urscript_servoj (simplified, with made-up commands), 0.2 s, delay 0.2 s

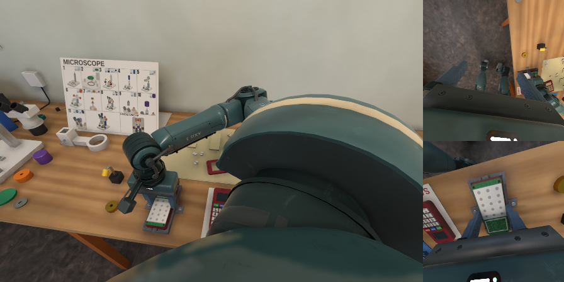R joints 57 56 -75 130 -112 91 -45, 327 -199 820, 0 0 -100, 90 43 0, 53. L joints 121 24 -98 83 -63 98 -122, 471 96 1120, 0 0 -100, 0 -100 0, 110. Torso joints 352. Base. Head -57 43. Camera 75 -69 1285, 40 -61 -68, -84 -55 0
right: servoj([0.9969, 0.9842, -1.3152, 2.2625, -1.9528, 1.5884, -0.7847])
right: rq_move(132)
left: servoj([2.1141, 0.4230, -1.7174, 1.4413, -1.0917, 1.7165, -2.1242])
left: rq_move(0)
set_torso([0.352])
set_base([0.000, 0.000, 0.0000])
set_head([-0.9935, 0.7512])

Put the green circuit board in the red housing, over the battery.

right: servoj([0.9838, 0.9826, -1.3243, 2.2539, -1.9713, 1.5744, -0.7895])
right: rq_move(146)
set_base([0.000, 0.000, -0.0001])
set_head([-0.9920, 0.7500])
